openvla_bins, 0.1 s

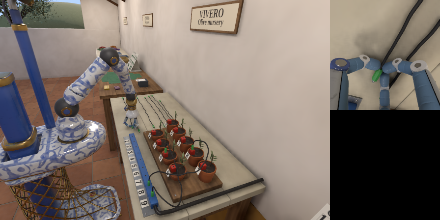R -234 125 1260, -3 90 44, 97 -8 22, 9, tips 0 -18 131, 4 2 131, -15 8 132. Base. Camera 680, 3 -89 -45

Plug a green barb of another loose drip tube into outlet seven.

128 128 128 128 128 128 18 128 128 128 128 128 128 128 128 128 128 128 128
